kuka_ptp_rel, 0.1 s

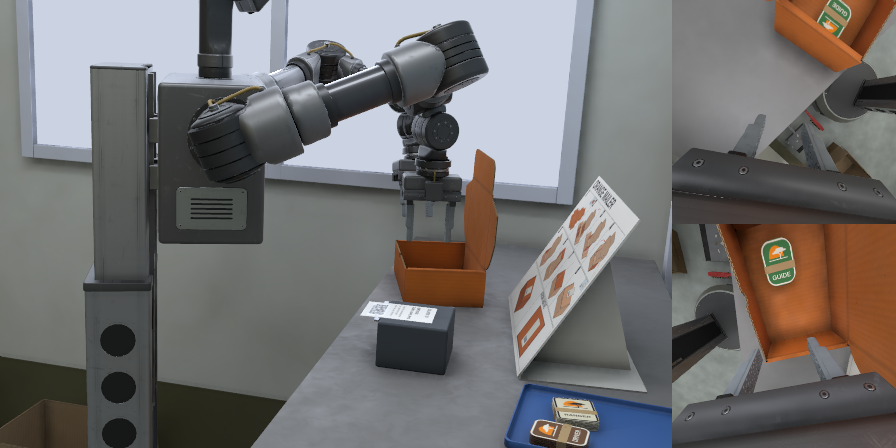R joints 114 1 -107 100 -69 20 108, 470 -7 131, 1 0 -100, 99 -14 1, 64. L joints 116 47 -124 99 -60 25 63, 533 326 109, 0 -28 -96, -98 -17 5, 50. Torso joints 690. Base. Camera 33 -1552 500, 16 96 -22, 99 -15 4

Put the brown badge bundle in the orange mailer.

R: PTP_REL {A1 0.43, A2 3.13, A3 -0.07, A4 3.54, A5 -0.06, A6 -0.59, A7 0.25}
